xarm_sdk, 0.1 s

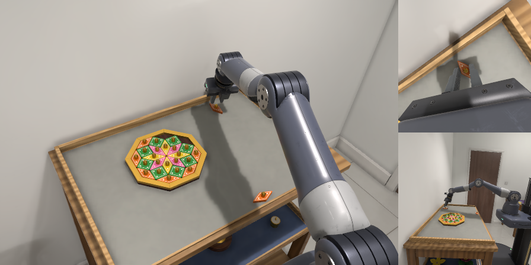R 787 -216 52, 39 -12 -91, -31 -95 0, 24. Base. Camera -41 414 831, 61 -41 -67, -53 -85 4
arm.set_servo_cartesian([787.4, -216.3, 52.4, -180.0, -24.1, -17.8])
arm.set_gripper_position(183)
base.move(0.0, 0.0, 0.0)

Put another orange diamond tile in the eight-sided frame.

arm.set_servo_cartesian([787.2, -216.4, 43.5, -180.0, -24.1, -17.8])
base.move(0.2, -0.1, 0.0)
